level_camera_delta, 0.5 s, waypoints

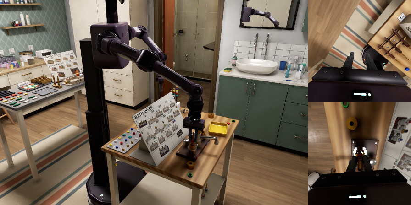R 210 704 1116, 0 100 0, -92 0 40, 21. L 51 703 1912, 0 100 0, 5 0 -100, 35. Base. Camera 814, 0 40 92, 100 1 0

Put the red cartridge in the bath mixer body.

R500511500500500500495 L500500500 B500500500
